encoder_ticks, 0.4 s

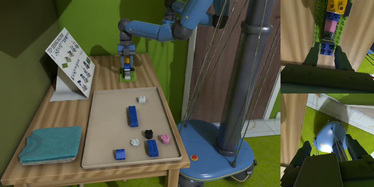R joints 12 -15 127 0 -112 27, 327 -266 158, 0 1 -100, -63 -78 0, 94. L joints -20 19 74 0 -93 127, 527 57 85, 0 0 -100, -96 -29 0, 41. Torso joints 747. Base. Camera 194 1153 574, 20 -84 -51, -98 -22 -2
2183,1881,3490,2051,770,2357,94,1825,2268,2891,2047,986,3490,41,747,0,0,2048

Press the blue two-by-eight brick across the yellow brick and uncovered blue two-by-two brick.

2182,1881,3490,2051,770,2359,94,1883,2211,3022,2047,912,3435,41,747,0,0,2048
